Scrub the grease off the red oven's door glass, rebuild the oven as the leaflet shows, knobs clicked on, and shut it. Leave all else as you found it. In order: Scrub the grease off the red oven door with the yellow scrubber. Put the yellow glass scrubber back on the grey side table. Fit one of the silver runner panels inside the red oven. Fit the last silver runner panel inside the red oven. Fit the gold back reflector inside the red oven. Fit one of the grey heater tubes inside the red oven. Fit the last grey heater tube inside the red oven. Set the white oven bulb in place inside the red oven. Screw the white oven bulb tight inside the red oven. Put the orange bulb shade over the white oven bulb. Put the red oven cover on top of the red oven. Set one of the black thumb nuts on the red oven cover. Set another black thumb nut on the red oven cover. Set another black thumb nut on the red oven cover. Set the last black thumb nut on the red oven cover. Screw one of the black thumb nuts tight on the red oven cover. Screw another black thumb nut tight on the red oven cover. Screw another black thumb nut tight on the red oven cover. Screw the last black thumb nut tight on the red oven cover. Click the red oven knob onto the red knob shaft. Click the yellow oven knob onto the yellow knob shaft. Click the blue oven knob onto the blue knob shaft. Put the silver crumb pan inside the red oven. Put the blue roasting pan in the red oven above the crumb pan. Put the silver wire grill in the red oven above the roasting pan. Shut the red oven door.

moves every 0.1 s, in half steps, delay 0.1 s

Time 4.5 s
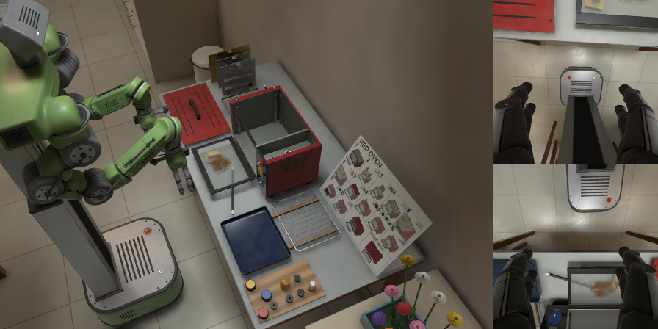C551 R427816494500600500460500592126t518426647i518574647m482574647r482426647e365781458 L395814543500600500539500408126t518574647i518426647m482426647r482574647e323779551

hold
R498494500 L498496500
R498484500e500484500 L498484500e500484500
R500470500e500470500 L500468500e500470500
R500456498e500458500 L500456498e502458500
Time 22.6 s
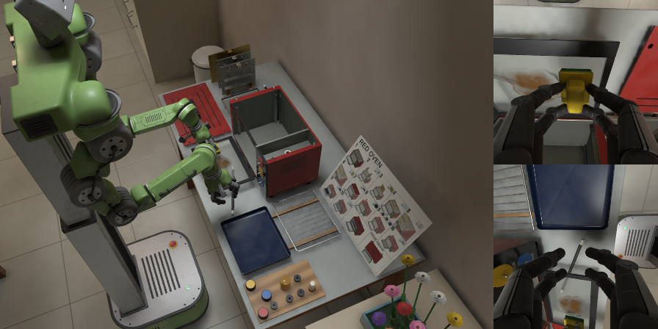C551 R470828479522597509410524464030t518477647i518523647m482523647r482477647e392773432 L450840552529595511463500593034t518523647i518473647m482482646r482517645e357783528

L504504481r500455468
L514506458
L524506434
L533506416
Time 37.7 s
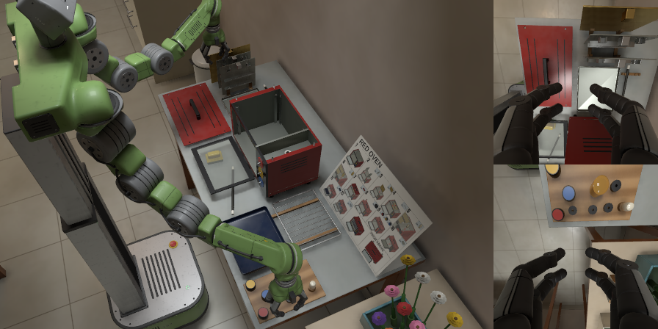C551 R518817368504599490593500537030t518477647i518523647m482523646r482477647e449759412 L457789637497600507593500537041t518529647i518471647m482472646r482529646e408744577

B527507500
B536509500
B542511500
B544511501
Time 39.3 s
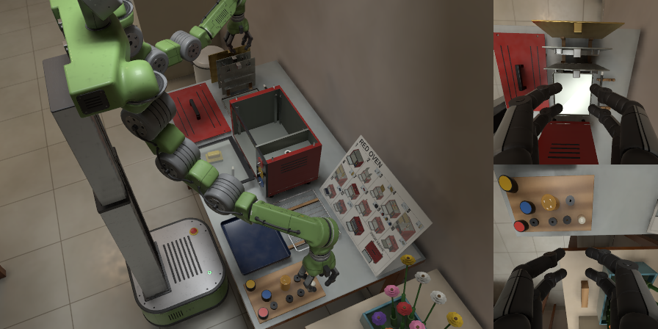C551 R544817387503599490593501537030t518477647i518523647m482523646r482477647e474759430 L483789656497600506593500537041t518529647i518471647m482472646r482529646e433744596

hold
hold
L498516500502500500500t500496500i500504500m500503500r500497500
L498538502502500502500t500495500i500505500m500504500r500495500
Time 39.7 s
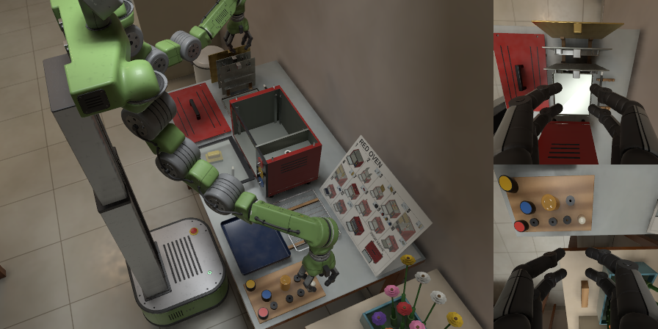C551 R544817387504599490593500537030t518477647i518523647m482523646r482477647e474759430 L482788656497600507593500537041t518529647i518471647m482472646r482529646e433744596

L498558500505500503500t500495500i500505500m500504500
L498564500507500503500t500499500i500501500m500501500r500499500
L496554501506500501500t500494498i500509497m500508498r500492498
L496538501t500499500i500501500m500501500r500498500
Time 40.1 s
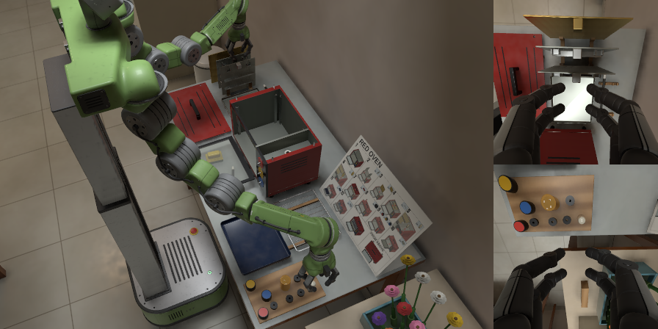C551 R544817387503599490593501537030t518477647i518523647m482523646r482477647e474759430 L482799656495599510593501537031t518523647i518476647m482475646r482524646e433749594

L496522501502500500500t500496499i500505499m500504499r500495499
L496510501t500502501i500497501m500499501r500502501
L498504498502500500500m500499501
hold
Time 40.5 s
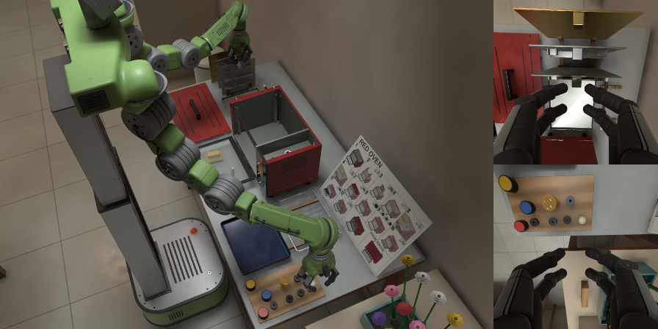C551 R544817387504599490593500537030t518477647i518523647m482523646r482477647e474759430 L482805656495599511593500537024t518520646i518480646m482479645r482520646e432752593

L498498500
hold
hold
hold
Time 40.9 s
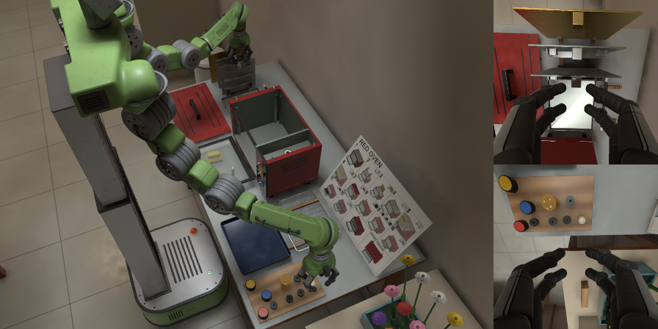C551 R544817387504599490593500537030t518477647i518523647m482523646r482477647e474759430 L482805656495599512593500537029t518522647i518478646m482477646r482522646e432752593

hold
L498514500
L498532500
L498548498
L498554500
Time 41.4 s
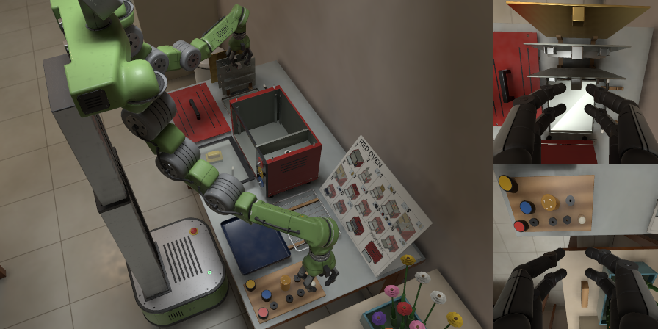C551 R544817387504599490593500537030t518477647i518523647m482523646r482477647e474759430 L482810656495599512593500537029t518522647i518478646m482477646r482522646e432753593

L496548501
L496534501
L498516498
L498504498
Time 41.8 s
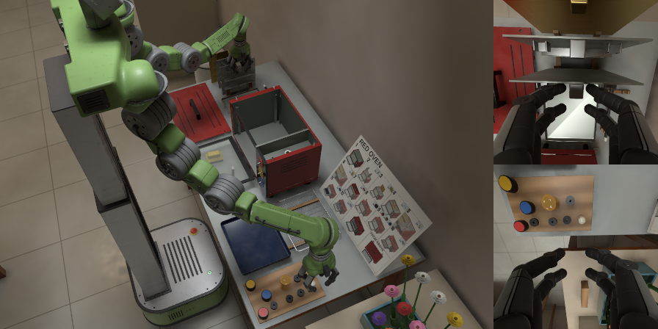C551 R544817387504599490593500537030t518477647i518523647m482523646r482477647e474759430 L482819657495599512593500537029t518522647i518478646m482477646r482522646e432755593

hold
hold
L498500500500502500500t500497500i500502500m500502500r500498500
Lt500491500i500508500m500508500r500492500
Lt500489500i500511500m500512500r500488500
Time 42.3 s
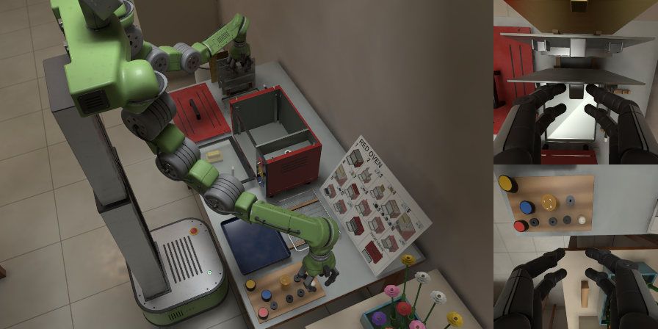C551 R544817387504599490593500537030t518477647i518523647m482523646r482477647e474759430 L482819656495599512593500537028t518522647i518478646m482478646r482522646e432755593

L496498499500498500500t500496498i500506498m500506498r500494498
L496498499t500487493i500519491m500518491r500482491
Lt500476486i500534479m500531481r500469481
Lt500470482i500541473m500535476r500466476
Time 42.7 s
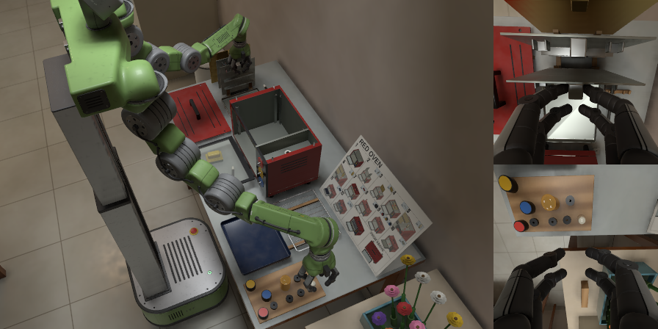C551 R544817387503599490593500537030t518477647i518523647m482523646r482477647e474759430 L482820656495599512593500537015t518516646i518484646m482490644r482510644e432755593

Lm500529480r500471480
Lt500470483i500541474m500530480r500470480
L498494500i500541473
L500476498
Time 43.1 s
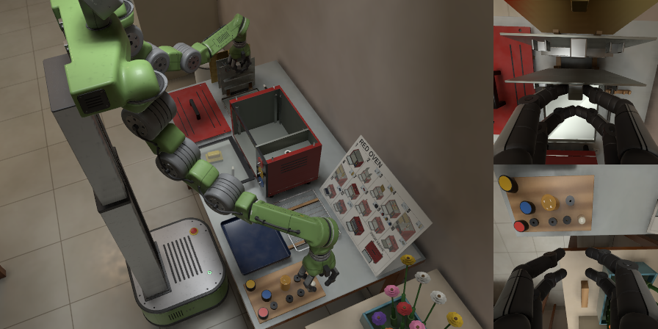C551 R544817387504599490593500537030t518477647i518523647m482523646r482477647e474759430 L482820656495599512593500537013t518514645i518485645m482495641r482505641e432755593

L499452496
L502426489
L505404483
L514392467
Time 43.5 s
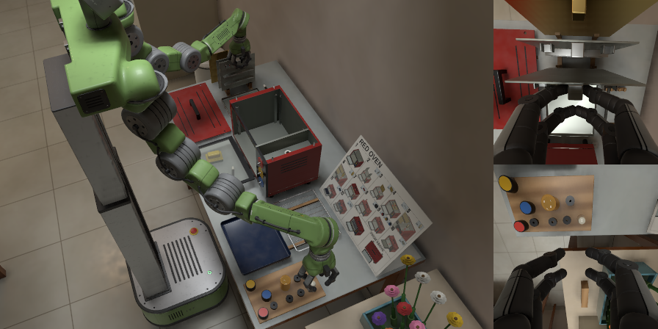C551 R544817387503599490593501537030t518477647i518523647m482523646r482477647e474759430 L483811656495599512593500537013t518514645i518485645m482495642r482505642e432754592

L523384453498498500500
L531384441498490500500
L534388434498476498500
Re502500500 L537394428497456496500e526428477
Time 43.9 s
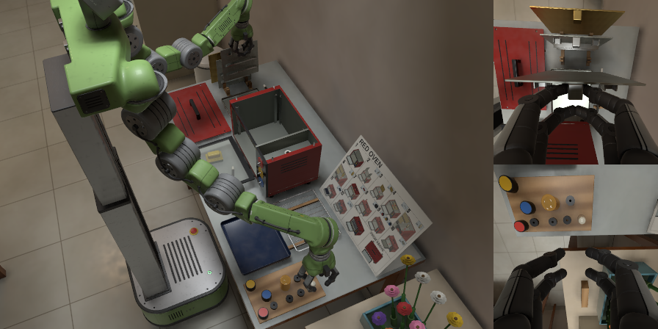C551 R544817387504599490593500537030t518477647i518523647m482523646r482477647e474759430 L487787647496599512592499540013t518514645i518485645m482495642r482505642e435747589

L542400421497440496500
L544404414497426494500
L544412412497416494500
L545416408497410494500
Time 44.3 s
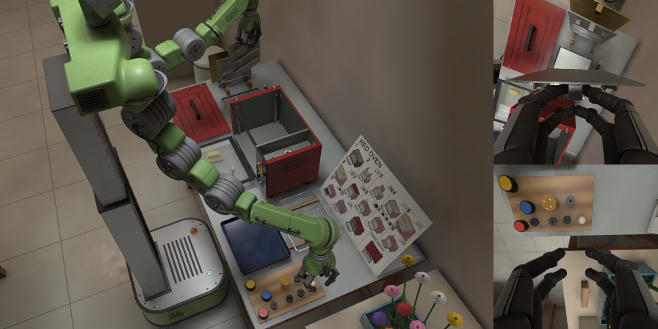C551 R544817387503599490593501537030t518477647i518523647m482523646r482477647e474759430 L496766630495599509568497573013t518514645i518485645m482495642r482505642e440733583

L546426401497406494500
L545448397497406494500
L542470394495404495500
L542488392495404497500
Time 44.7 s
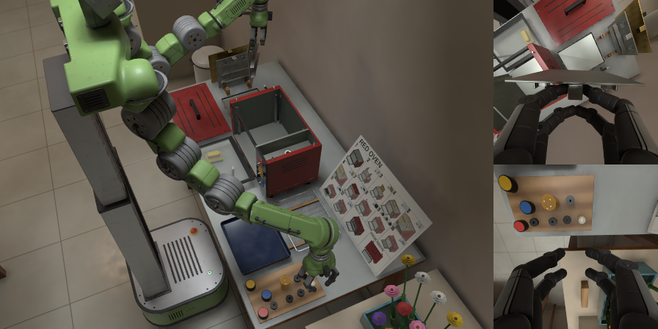C551 R544817386503599490593500537030t518477647i518523647m482523646r482477647e474759430 L506752609495600504507496600013t518514645i518485645m482495642r482505642e443716574

L542494390496402499500
L537500389496402501500
L531500390494404501500
L525500387494404503500
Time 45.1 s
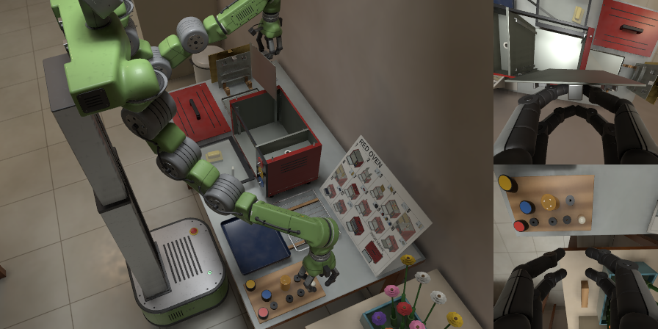C551 R544817386503599490593500537030t518477647i518523647m482523646r482477647e474759430 L515750585496600499440498580013t518514645i518485645m482495642r482505642e447713565

L518498384495402505500
L510500384495402505500
L506502387495406505500
L505504401495416505500
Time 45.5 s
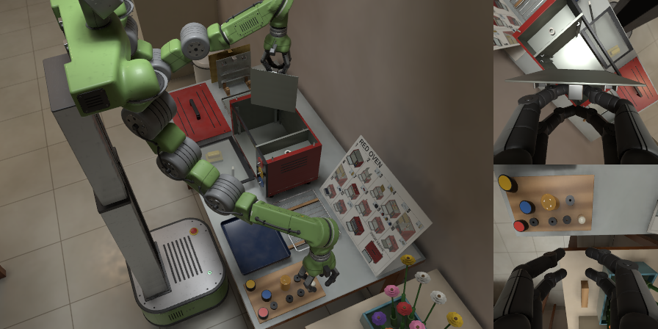C551 R544817386503599490593500537030t518477647i518523647m482523646r482477647e474760431 L520751560496600493402497522013t518514645i518485645m482495642r482505642e449713556

L504506418495430505500
L501512441497448505500
L499518462498466502500
L497516482498482500500
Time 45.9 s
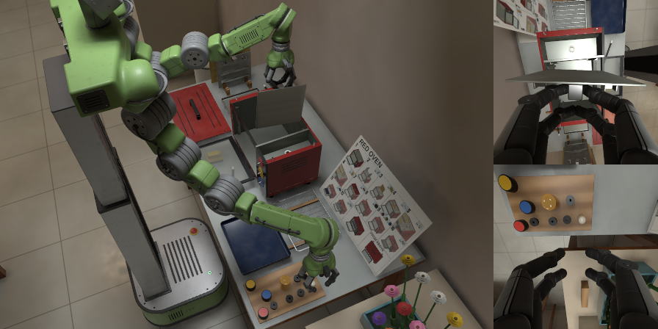C551 R544817386504599490593500537030t518477647i518523647m482523646r482477647e474760431 L521753541497599489405493471013t518514645i518485645m482495642r482505642e450716549

L495510497
L496504501
hold
hold
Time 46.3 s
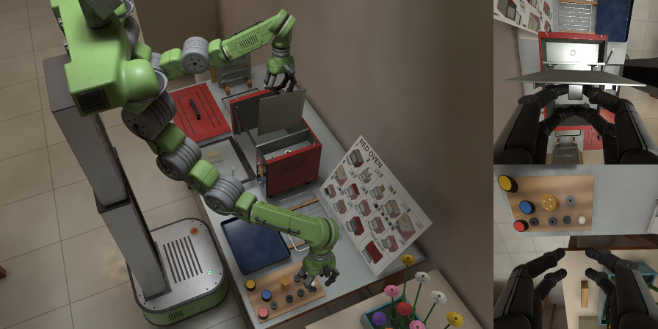C551 R544817387503599490593500537030t518477647i518523647m482523646r482477647e474760431 L522756539497599488407493463013t518514645i518485645m482495642r482505642e450720548

hold
hold
hold
L495496505
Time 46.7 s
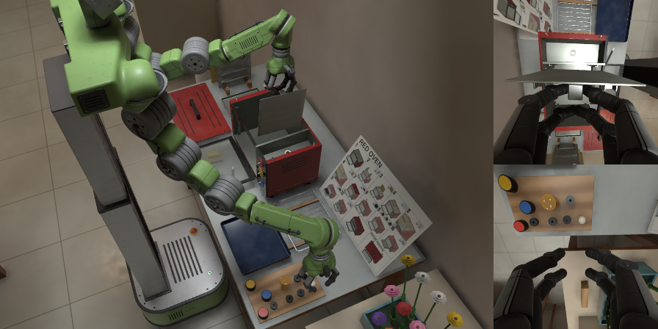C551 R544817386503599490593500537030t518477647i518523647m482523646r482477647e474760431 L522756539497599488407493463013t518514645i518485645m482495642r482505642e450720547

hold
L494498503
Li500542472m500530479r500470479
hold
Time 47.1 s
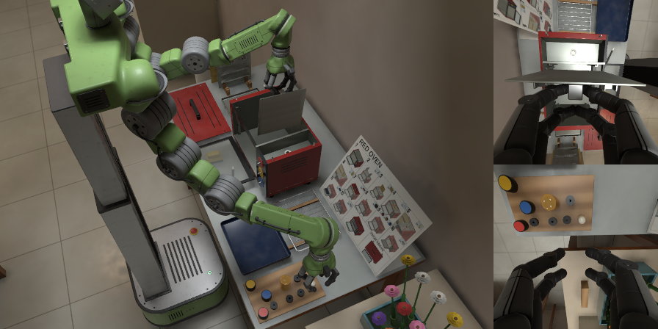C551 R544817387503599490593500537030t518477647i518523647m482523646r482477647e474760431 L521756539497599488407493463013t518514645i518485645m482495642r482505642e450720548

L496500501
L494514499493498497500e497516505
L491528498489498494500e487530509
Re506498499 L495532493e491528504
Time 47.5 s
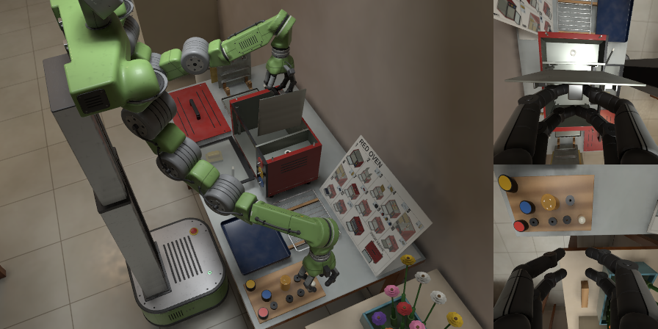C551 R544817386503599490593500537030t518477647i518523647m482523646r482477647e474760431 L521757539498599486407493463013t518514645i518485645m482495642r482505642e449721548

L500526490e502516498
L502520487498500500500e505510495
L502514489
L501512494
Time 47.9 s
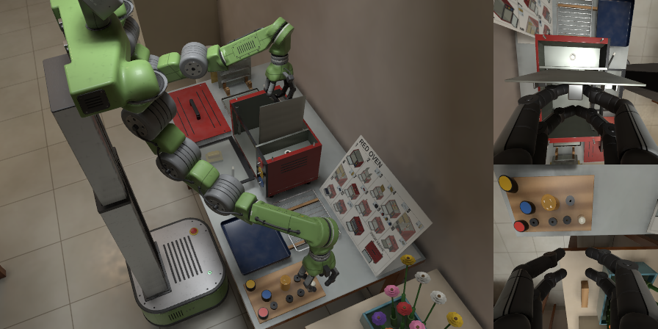C551 R544817387503599490593500537030t518477647i518523647m482523646r482477647e474760431 L521764537499599483408493463013t518514645i518485645m482495642r482505642e448726548

L498514498
L494514501
L497512505
L505506505
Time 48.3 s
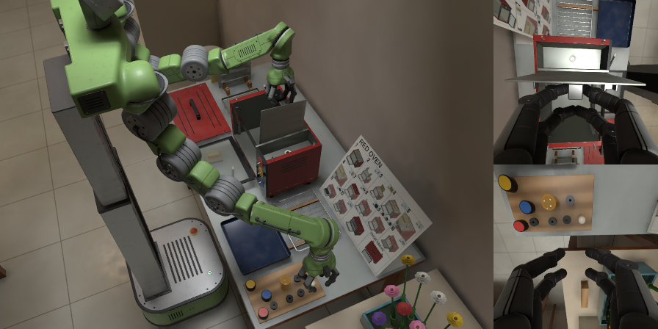C551 R544817386503599490593500537030t518477647i518523647m482523646r482477647e474760431 L522767535499598483408493463013t518514645i518485645m482495642r482505642e448728548

L509502506500500498500
L502504502501500496500
L489512496505500493500
L480518492507500493500
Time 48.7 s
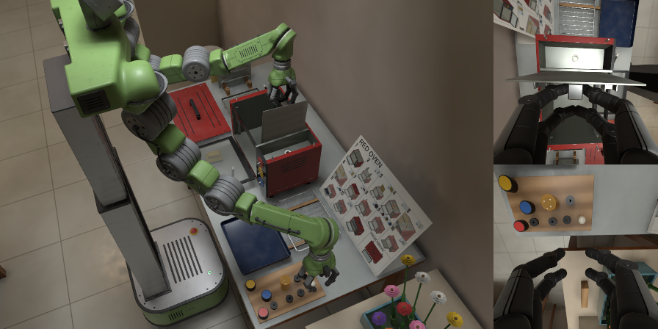C551 R544817387503599490593500537030t518477647i518523647m482523646r482477647e474760431 L524769536500599483407494463013t518514645i518485645m482495642r482505642e449730548

L478522492507500493500
L485526495505500495500
L491526498504500499500
L498516498
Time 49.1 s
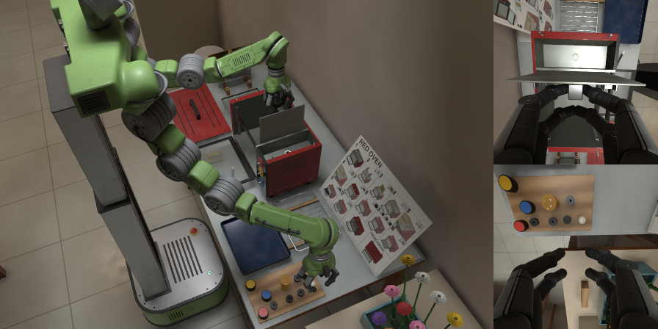C551 R544817386504599490593500537030t518477647i518523647m482523646r482477647e474760431 L521774535505599488407500462013t518514645i518485645m482495642r482505642e444736546

L498506500
hold
hold
hold
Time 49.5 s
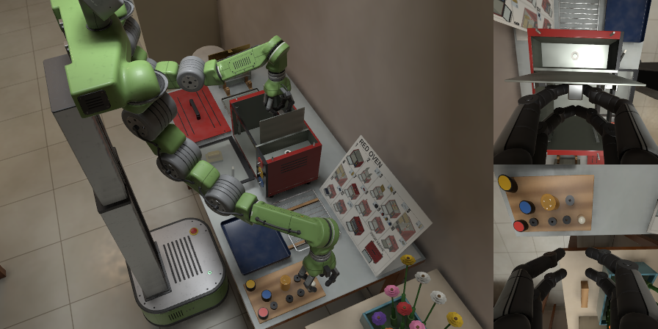C551 R544817387503599490593501538030t518477647i518523647m482523646r482477647e474760431 L521776534504599489407500462013t518514645i518485645m482495642r482505642e444738546

hold
L496518501
L498544500
L496566501502500500500
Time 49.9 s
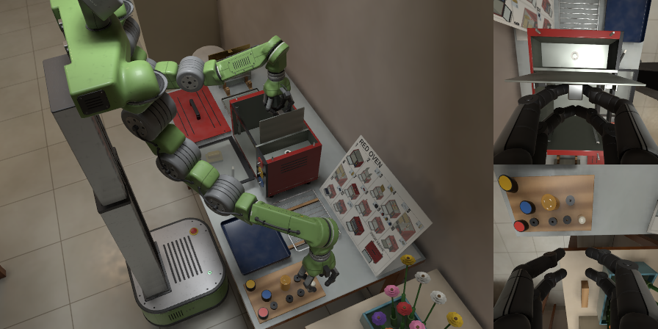C551 R544817386504599490593500537030t518477647i518523647m482523646r482477647e474760431 L521777534505599489407500462013t518514645i518485645m482495642r482505642e444739546

L496576501
L496582501e494536499
L496582501500498500500t500471484i499542472
L496572501
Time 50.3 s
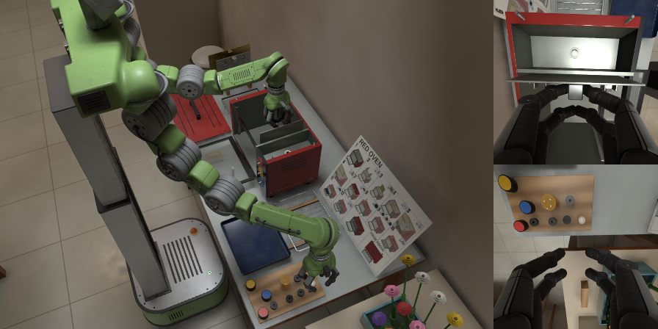C551 R544817386503599490593500538030t518477647i518523647m482523646r482477647e474760431 L521794534504599490407500462013t518514645i518485645m482495642r482505642e442747545

L496558501500500500500
L496540503
L496526501
L496512501
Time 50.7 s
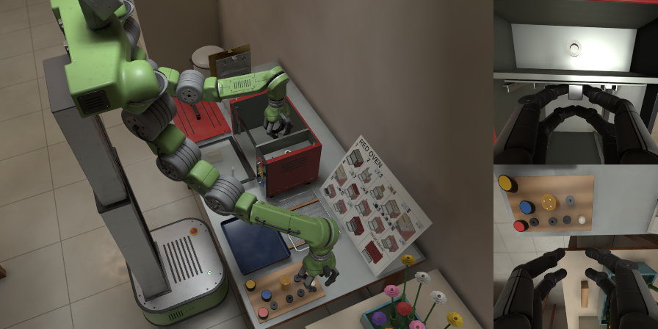C551 R544817386503599490593500537030t518477647i518523647m482523646r482477647e474760431 L521807534503599490407499462013t518514645i518485645m482495642r482505642e441752545

hold
hold
hold
Lt501478489i499534481m500523485r500476485
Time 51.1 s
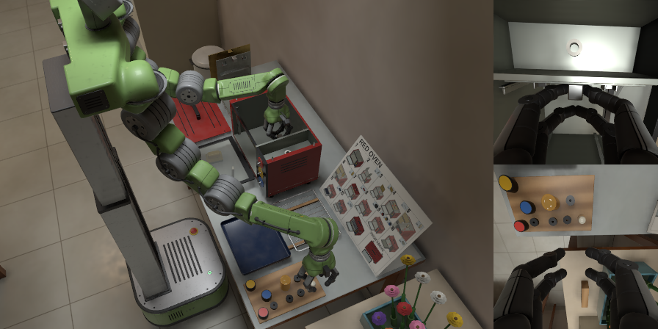C551 R544817386504599490593500537030t518477647i518523647m482523646r482477647e474760431 L521808534504599490408500462013t518514645i518485645m482495642r482505642e441753545

Lt500492497i500513495m500509496r500491496
Lt500501500i500500501m500500501r500500501
L496502503i500499500m500499500r500501500
Lt500501500i500499500m500499499r500501499
L496496503t500502500i500499500m500499499r500501499
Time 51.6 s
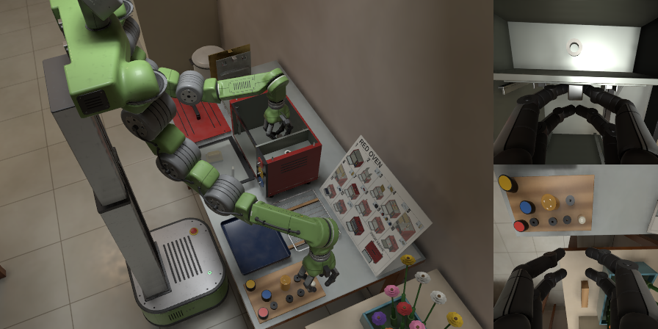C551 R544817386504599490593500537030t518477647i518523647m482523646r482477647e474760431 L521808534504599490408500462017t518516646i518482646m482493643r482507643e441753545

L494478503t500505500i500496500m500494501r500507501
L493456505502502500500t500506501i500494501m500490503r500511503
L490428512502510500500t500504500m500489503r500511503
L484414522502522500500t500502501i500499501m500491503r500509503
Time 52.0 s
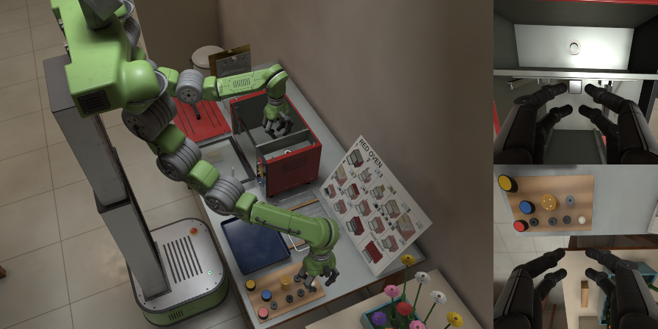C551 R544817386503599490593501537030t518477647i518523647m482523646r482477647e474760431 L520802535504599491407500463027t518521646i518478646m482486644r482515644e441752545

L470434536504550497500m500494502
L457468549504578497500i500501500r500503501
Re504500499 L452486556506590499500e469474518
Re504502499 L452494556506592499500m500499500r500501500e467474517
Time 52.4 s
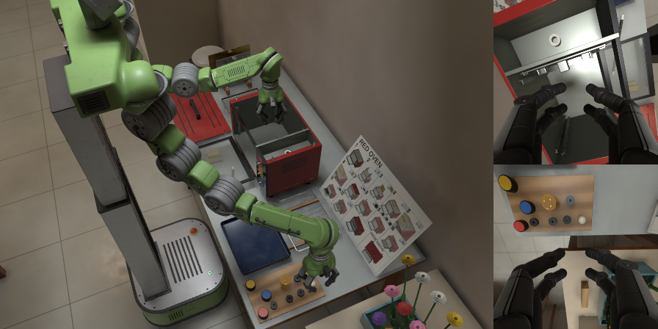C551 R544817386503599490593500537030t518477647i518523647m482523646r482477647e474760431 L514791543503600491400503505029t518522647i518478647m482479646r482521646e437746548

Re504502499 L452496556506592497500m500499500r500501500e466478515
L452498556506592497500
L453496554506592499500
L452498554506592501500e474504511
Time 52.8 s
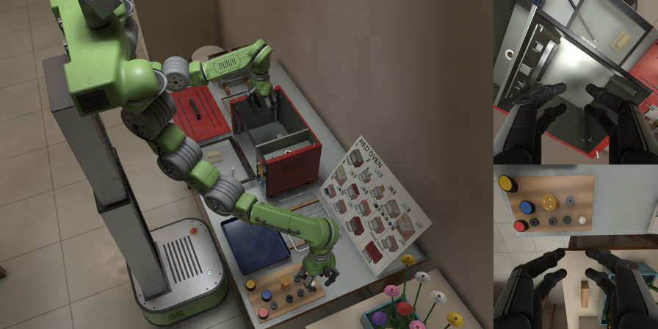C551 R544817386503599490593501537030t518477647i518523647m482523646r482477647e474761430 L504790555501600495425504566029t518522647i518478647m482478647r482522646e429742552

Re502506500 L452496556504592501500e476518513
Re502500500 L454496556504592501500e478520512
L454494556504592501500e478512510
L452498554502592502500e475510509
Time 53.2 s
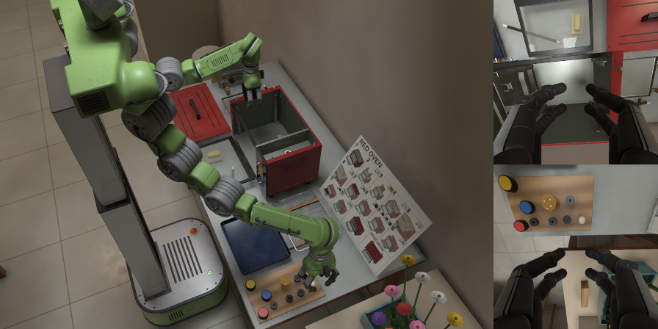C551 R544817386504599490593500537030t518477647i518523647m482523646r482477647e474761430 L495789567499600498483502599029t518522647i518478647m482478647r482522646e423744554

L453496554503592504500e475506509
L453496554503592504500e477506507
Re502498500 L453498554503590504500e477510507
Re502496500 L453496554503590504500e477512507
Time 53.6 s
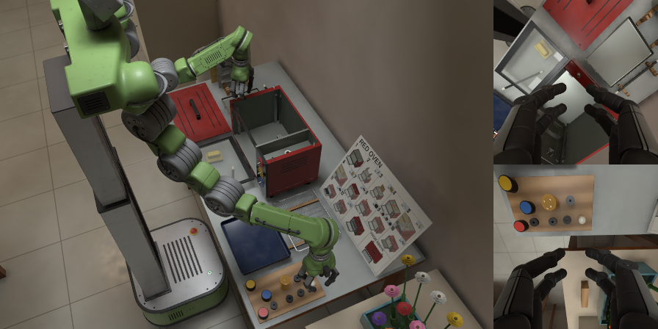C551 R544817386504599490593500537030t518477647i518523647m482523646r482477647e474762430 L485789579497600501548500588029t518522647i518478647m482478647r482522646e417746556

Re502484500 L457496549505584503500e480514504
L461498542505572503500e484510503
L472498532503554504500e490506502
L481500520500534502500
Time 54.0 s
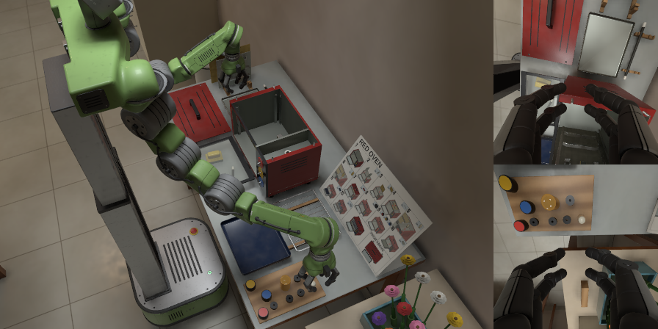C551 R544817387503599490593500538030t518477647i518523647m482523646r482477647e474759430 L477788589497600506588500548029t518522647i518478647m482478647r482522646e412749557

L490500510500518502500
hold
hold
L498498500
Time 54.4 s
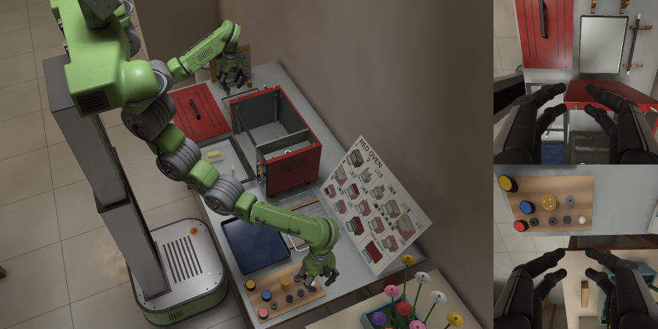C551 R544817386503599490593500537030t518477647i518523647m482523646r482477647e474760430 L476788590497600506593501537029t518522647i518478647m482478647r482522646e410749557

hold
hold
B501503500
B504510500
B509520500
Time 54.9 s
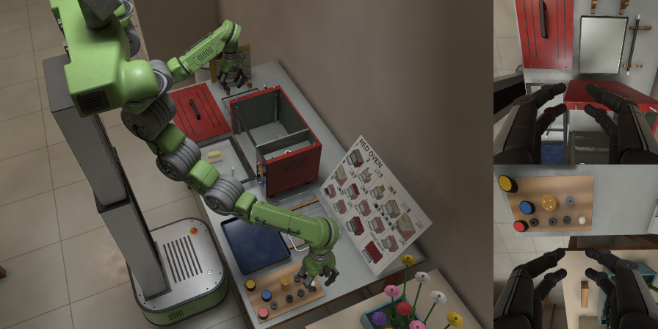C551 R544817387504599490593500537030t518477647i518523647m482523646r482477647e474760431 L476788591497600507593501537029t518522647i518478647m482478647r482522646e411749558

B513531500
B517541500
B520549500
B523556499
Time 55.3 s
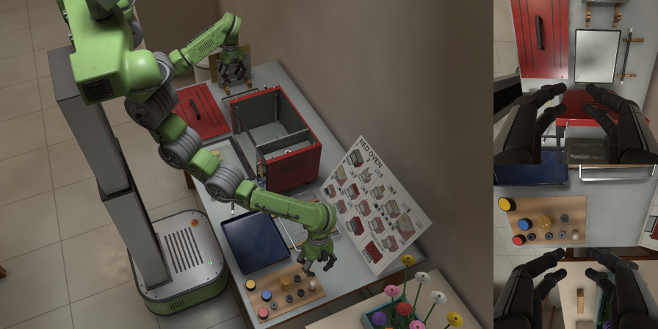C551 R544817402504599490593500537030t518477647i518523647m482523646r482477647e474760444 L476788606497600507593501537029t518522647i518478647m482478647r482522646e411749571

B525560499
B526562499
B526561500
B525559500
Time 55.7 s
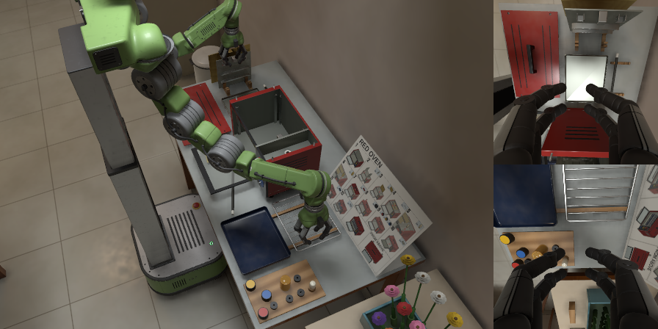C551 R544817431503599490593500537030t518477647i518523647m482523646r482477647e475760471 L477788635497600506593501537029t518522647i518478647m482478647r482522646e411749598

B523556500
B521550500
B518543500
B514533500
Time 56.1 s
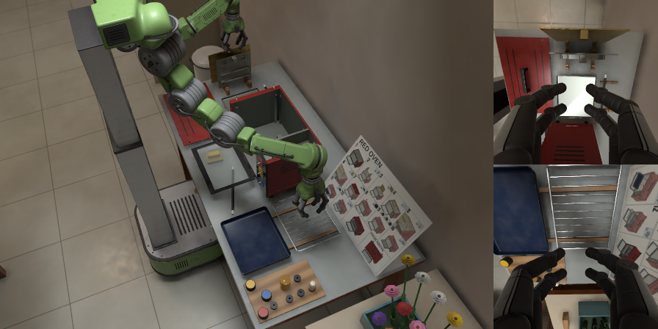C551 R545816456503599490593501537030t518477647i518523647m482523646r482477647e475760497 L477788660497600506593501537029t518522647i518478647m482478647r482522646e412749624

B509524500
B505512500
hold
hold
